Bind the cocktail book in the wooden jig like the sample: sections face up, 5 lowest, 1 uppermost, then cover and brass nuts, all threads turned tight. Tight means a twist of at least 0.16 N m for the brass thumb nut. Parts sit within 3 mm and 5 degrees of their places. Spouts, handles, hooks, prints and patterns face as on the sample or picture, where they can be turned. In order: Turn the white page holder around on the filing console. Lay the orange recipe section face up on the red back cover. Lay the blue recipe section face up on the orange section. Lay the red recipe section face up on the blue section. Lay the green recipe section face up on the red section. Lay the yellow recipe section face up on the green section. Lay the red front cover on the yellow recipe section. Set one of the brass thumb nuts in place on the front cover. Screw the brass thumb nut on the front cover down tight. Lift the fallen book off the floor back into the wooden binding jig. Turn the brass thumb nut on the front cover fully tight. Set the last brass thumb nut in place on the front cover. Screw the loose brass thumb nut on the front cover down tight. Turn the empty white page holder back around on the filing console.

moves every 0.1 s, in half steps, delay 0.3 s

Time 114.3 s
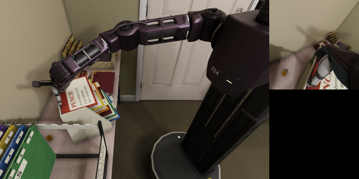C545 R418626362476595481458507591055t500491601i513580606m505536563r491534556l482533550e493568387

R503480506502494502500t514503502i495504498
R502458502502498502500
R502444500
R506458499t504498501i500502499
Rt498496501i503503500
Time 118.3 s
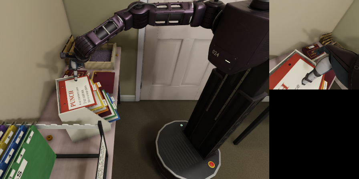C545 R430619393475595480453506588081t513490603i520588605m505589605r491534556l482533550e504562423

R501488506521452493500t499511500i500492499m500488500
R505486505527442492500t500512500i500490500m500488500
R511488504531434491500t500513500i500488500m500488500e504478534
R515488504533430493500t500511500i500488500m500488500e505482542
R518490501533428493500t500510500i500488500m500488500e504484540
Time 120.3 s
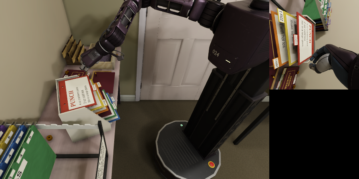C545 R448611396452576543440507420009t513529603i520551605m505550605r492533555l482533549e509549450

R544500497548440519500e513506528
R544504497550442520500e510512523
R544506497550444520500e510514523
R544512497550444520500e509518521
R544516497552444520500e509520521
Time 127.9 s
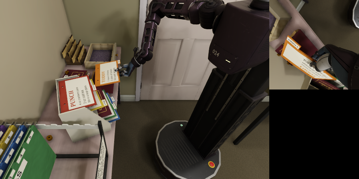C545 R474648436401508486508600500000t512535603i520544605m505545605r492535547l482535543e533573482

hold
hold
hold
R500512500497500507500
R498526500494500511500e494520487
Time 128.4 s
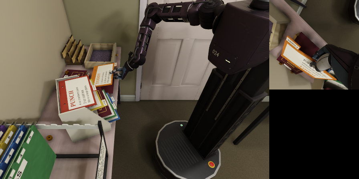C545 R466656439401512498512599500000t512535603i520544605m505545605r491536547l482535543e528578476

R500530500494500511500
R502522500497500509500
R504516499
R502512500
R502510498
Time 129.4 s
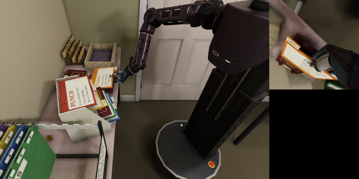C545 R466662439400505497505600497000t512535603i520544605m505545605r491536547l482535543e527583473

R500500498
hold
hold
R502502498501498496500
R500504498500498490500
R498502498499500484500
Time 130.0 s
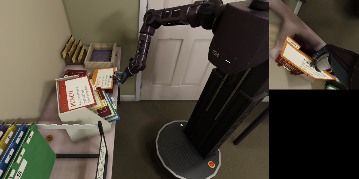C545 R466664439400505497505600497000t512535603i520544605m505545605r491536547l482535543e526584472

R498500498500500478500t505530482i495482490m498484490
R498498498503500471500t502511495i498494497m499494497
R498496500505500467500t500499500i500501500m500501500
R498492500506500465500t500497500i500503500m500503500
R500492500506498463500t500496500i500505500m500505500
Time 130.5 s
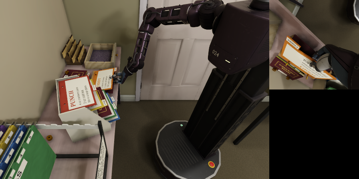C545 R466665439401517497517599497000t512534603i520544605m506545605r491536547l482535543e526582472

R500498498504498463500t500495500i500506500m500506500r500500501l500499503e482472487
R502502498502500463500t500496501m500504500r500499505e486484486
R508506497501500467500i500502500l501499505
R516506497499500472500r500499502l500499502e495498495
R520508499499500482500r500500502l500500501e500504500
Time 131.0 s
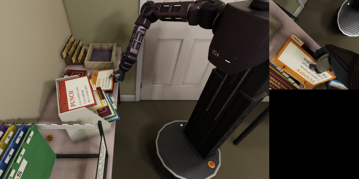C545 R465665440411545497545589502010t512528604i520551605m505551605r491535548l482534544e522574470

R520506501l500500501e510510511
R522508500
R528508499r500500502l501500501
R538498498501500506500l501500501
R542484499502500510500l500500501
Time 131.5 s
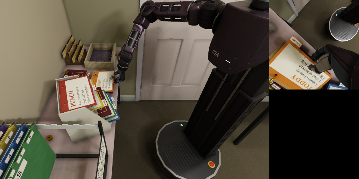C545 R469668440419559497559581502013t512527604i520552605m505552605r491535553l482533547e521574469

R533482501500500510500r500500501l500500501
Rl500500501
Rr500499501
hold
hold
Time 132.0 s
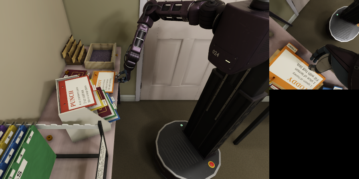C545 R476666440416554497554584502013t512527604i520552605m505552605r491534555l482533549e525574474

hold
R506492487500496502500
R512486472501492504500
R518486448499486506500
R523492431499482506500
R526498409497478509500
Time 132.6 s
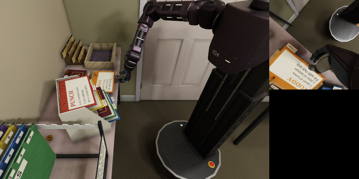C545 R477666439416554497554584502013t512527604i520552605m505552605r491534556l482533550e525574475

R528502396497478509500
R526506386497478509500
R522508385498480511500
R515512392498480511500
R504514402497480509500e473528435
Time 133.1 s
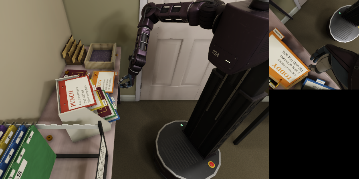C545 R482664422414549483548587508013t512527604i520552605m505552605r491534556l482533550e522577470

R493514422497478509500e478522443
R484512440499480508500
R484510464499484506500
R485506480499490504500
R493502493498494502500
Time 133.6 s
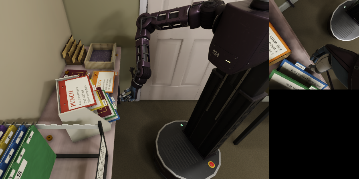C545 R484667397415542468540591514013t512527604i520552605m505552605r491534556l482533550e516585455

R497500496
hold
hold
R489502494
R478504487
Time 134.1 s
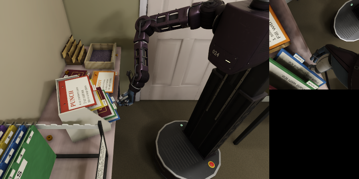C545 R481668392417539461535592516013t512527604i520552605m505552605r491534556l482533550e515586452

R467504483
R465502481
R469500483
R473498486500500502500
R484496490496500511500
R491496495491500522500t500505500i500495500m500496500
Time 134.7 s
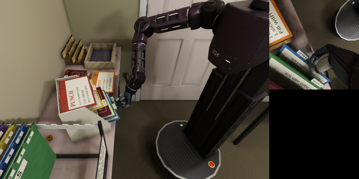C545 R475669389417539461536592516013t512527604i520552605m505552605r491534556l482533550e513586448

R498496498487500531500
R500496500483500535500t500505500i500494500m500495500
R504494499483500533500t500505500i500494500m500495500
R506496501486500529500t500505500i500494500m500495500
R511496502491500520500t501500500i499499499m500495500
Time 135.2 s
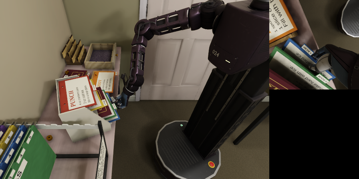C545 R471668387413528459525596512007t512530605i520549606m505549605r491534556l482533550e514590448

R515498506496500511500t502518492i497490496m499493496r500500499
R530498511497500507500t505535480i495483491m498486490r500500497l501500498
R546498521499500506500t508544468i494477487m498481486
R565498528497498509500t508542469
R577498534497498509500r500500498l500500498
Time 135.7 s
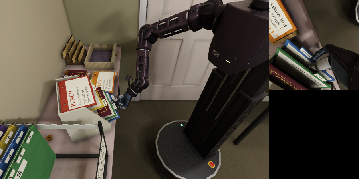C545 R472667388410506458506600502000t512532605i520544606m505544606r491534555l482533550e520597451

R589498538497500507500m498480486r500500498
R596496543497502507500t508541470r500500498l500500498e531506542
R595488547499504504500
R586476553500506500500r500500498l500501498
R569460564502510498500
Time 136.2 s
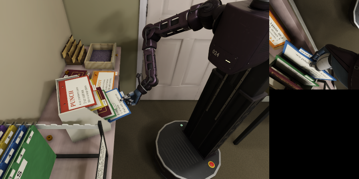C545 R487667395410500457500600500000t512534604i520544606m505545605r492533552l482533546e526599460

R550448573501514496500
R521438582501516496500r500501498l500501498
R491436583501516496500
R460440579501516496500
R441448574501516496500
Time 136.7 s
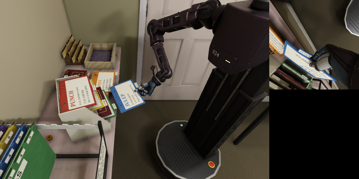C545 R505660409407501463501600500000t512534604i520544606m505545605r492533549l482534544e533595472

R424460567499518496500t507541470r500501499
R413472563501518496500
R405490552501516496500
R402506542501516496500
R406524532501516496500
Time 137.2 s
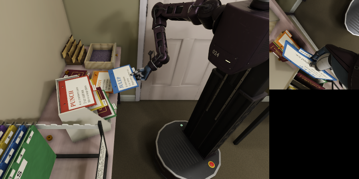C545 R496647429403505476505600500000t512534604i520544606m505545605r492534547l482535543e538577485

R416534520501518494500
R435538509501516494500e464522465
R452534502501514496500
R469526499502512498500
R483518497502508498500
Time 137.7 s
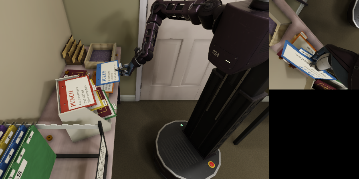C545 R474649439401509489509600500000t512534604i520544606m505545605r492535547l482535542e535576483

R494508499
R498502498500502498500
hold
hold
hold
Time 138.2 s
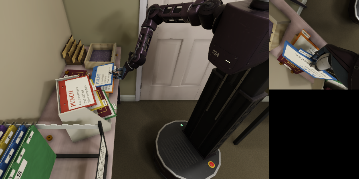C545 R466655439401512498512599500000t512534604i520544606m505545605r492535547l482535542e530580478

R502514500497502509500
R504526499495502517500
R504530499495502517500
R504522497
R502514498499500504500
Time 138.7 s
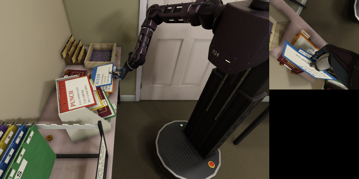C545 R466656439401511499511599499000t512534604i520544606m505545605r492535547l482535542e530581477

R502512498500500502500
R502510500
R502510498
R502510500
R502510498500500498500
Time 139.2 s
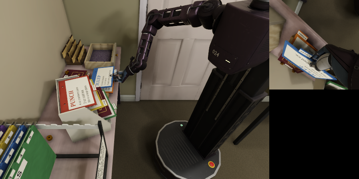C545 R466661440400503499503600497000t512534604i520544606m505545605r492535547l482535542e530586475

hold
hold
hold
R500498500501500494500
R498500500502500488500
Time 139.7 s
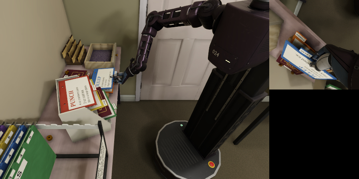C545 R467664439400504499504600497000t512534604i520544606m505545605r492535547l482535542e530587474

R498500500501500484500
R498500498501500482500t505533481i495482491m499484490r500501500
R500496498502500475500t501512495i499494497m500494497
R500494498503500469500t500499500i500501500m500501500r500499500
R500492498504498465500t500497500i499503500m500503500r500499500
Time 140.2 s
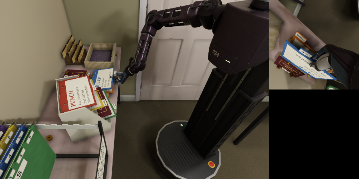C545 R466664440401510499510599497000t512534604i520544606m505545605r492535547l482535542e529586474

R500494498504498463500t500496500i500505500m500505500
R500498498502500463500t500495500i500507500m500507500r500500503l500499503
R502502500502500463500m500504500r500499503
R508506499500500464500i499502500m500501500r500499506l501498505
R514508498500500465500l500499502
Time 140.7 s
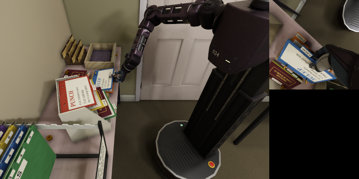C545 R466664440406534499534594500005t512531604i520547606m505548605r492535547l482535542e526580474

R518508497500500476500t501500500l500500501
R518506499r500500502l500500501
R522506498
R530506499500502502500r500500502
R538496500499502506500l501500502
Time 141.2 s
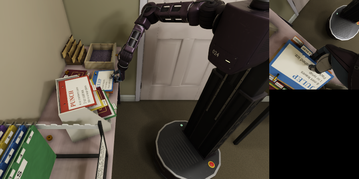C545 R468666440419558499558581501013t512527604i519552606m505552605r492534553l482533547e523576471

R542484499500500510500
R532482499500500510500
Rl500500501
hold
hold
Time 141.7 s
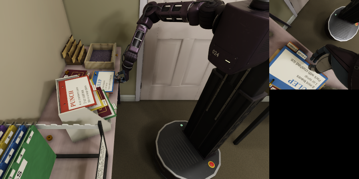C545 R475666440417556500556583500012t513527604i519552606m505552605r492533556l482533549e526576475

hold
hold
R500486490500496500500
R500472478500494502500
R497456460499490504500
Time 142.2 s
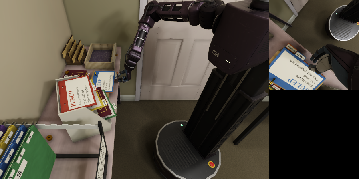C545 R477665440416554500554584500012t513527604i519552606m505552605r492533556l482533550e527575476

R497450446499488506500
R494440428499486508500
R492434414499486508500e476486478
R488430405499486506500e469484469
R486430401499484506500e466484463
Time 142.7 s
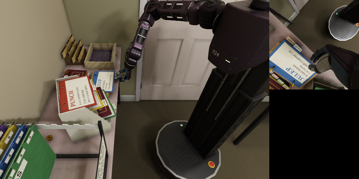C545 R476657432415552493552585503012t513527604i519552606m505552605r492533556l482533550e527573476

R484434401499484506500e465486459
R482436402499486506500e461486450
R480438400497486507500
R476442401497486509500
R470448406499486508500
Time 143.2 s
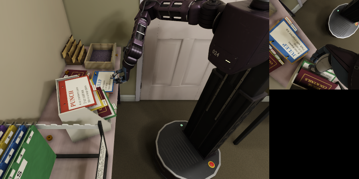C545 R473641409414547482546588509012t513527604i519552606m505552605r492533556l482533550e520570469

R468458416499486508500
R466470431499486506500
R467482449499486506500
R472492468499490504500
R481498483499492504500
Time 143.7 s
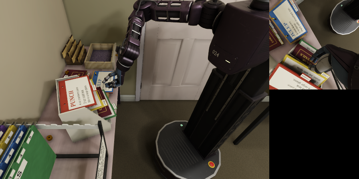C545 R466628387414542472540591513012t513527604i519552606m505552605r492533556l482533550e511567455

R491500493
hold
hold
R504498497
hold
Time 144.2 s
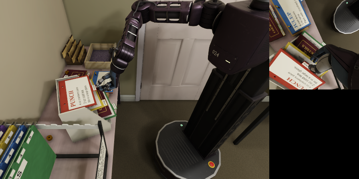C545 R461627381415539466536592515012t513527604i519552606m505552605r492533556l482533550e509567449

hold
R491502493
R478504489
R467504485
R463502486
R467500485
R474498488498500502500
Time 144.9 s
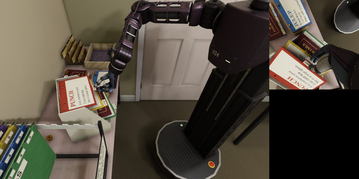C545 R458628380415539466537592514012t513527604i519552606m505552605r492533556l482533550e508567447

R484496490496500511500
R491494495491500522500t500505500i501494500m500495500
R498494498489500532500
R502494500486500537500i500493499m500495500
R504496499487500534500t500504500i500494499m500495500
